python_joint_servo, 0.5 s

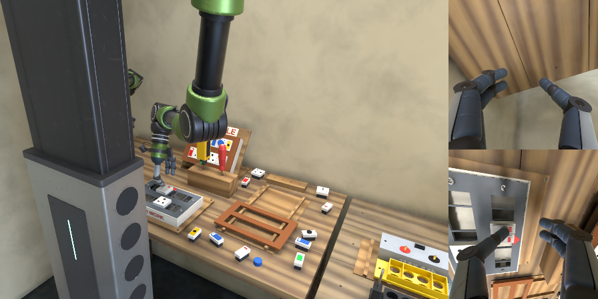R joints -57 6 76 19 -104 46, 286 112 82, 20 0 -98, 96 22 20, 49, tips 0 -32 145, 12 34 146, -12 35 147. L joints 30 26 54 -33 -103 -57, 472 517 123, 0 0 -100, -90 43 0, 52, tips 0 36 145, 12 -34 146, -12 -34 146. Torso joints 825. Base. Camera -527 -574 676, 80 44 -41, 49 -87 3
right.servo_j([-0.989, 0.111, 1.326, 0.326, -1.817, 0.803])
right.gripper.move(0.049)
right.move_thumb(0.000, -0.032, 0.145)
right.move_index(0.012, 0.034, 0.146)
right.move_middle(-0.012, 0.035, 0.147)
left.servo_j([0.527, 0.445, 0.949, -0.577, -1.796, -0.987])
left.gripper.move(0.052)
left.move_thumb(0.000, 0.036, 0.145)
left.move_index(0.012, -0.034, 0.146)
left.move_middle(-0.012, -0.034, 0.146)
torso.move(0.825)
base.move(0.000, 0.000, 0.000)

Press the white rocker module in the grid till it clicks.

right.servo_j([-0.833, -0.134, 1.678, 0.175, -1.927, 0.353])
right.gripper.move(0.058)
right.move_thumb(0.000, -0.039, 0.146)
right.move_index(0.012, 0.034, 0.147)
left.servo_j([0.246, 0.266, 1.317, -0.648, -1.917, -1.156])
left.gripper.move(0.053)
left.move_thumb(0.000, 0.035, 0.145)
